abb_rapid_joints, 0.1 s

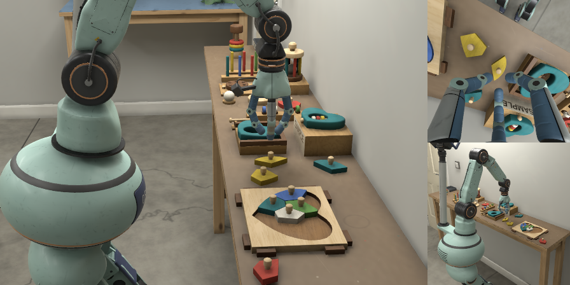R joints -1 10 123 0 38 -83, 373 3 88, 1 0 -100, 11 99 0, 27, tips 0 -22 147, 19 11 147, -18 11 146. Torso joints 275. Base. Camera 163 -1259 613, 6 92 -40, 100 -7 -1
MoveAbsJ [-0.6,9.9,123.4,-0.2,38.4,-83.0], vmax, fine, tool0;
g_MoveTo 27.0;
Set_thumb [0.0,-21.5,146.8];
Set_index [18.7,11.0,146.6];
Set_middle [-18.4,10.7,146.1];
Set_torso [274.9];
Set_base [0.0,0.0,0.0];

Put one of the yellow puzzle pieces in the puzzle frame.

MoveAbsJ [-0.4,10.0,123.3,0.2,38.4,-83.5], vmax, fine, tool0;
Set_thumb [0.0,-21.9,146.1];
Set_index [19.1,10.6,145.8];
Set_middle [-18.7,10.8,146.2];
